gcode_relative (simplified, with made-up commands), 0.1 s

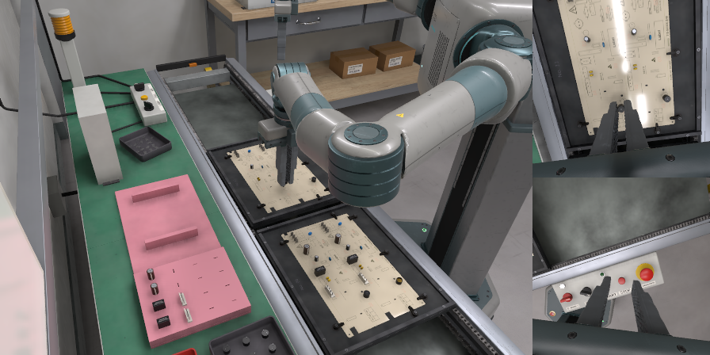R 516 -258 151, 0 0 -100, 2 -100 0, 36. L 486 224 26, 0 0 -100, -88 -48 0, 11. Base. Camera 491 1034 662, 4 -79 -62, -100 -6 1

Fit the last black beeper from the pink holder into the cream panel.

T2 G91 G1 X-0.9 Y-0.6 Z-0.5 A0.0 B0.0 C0.0 S9.0
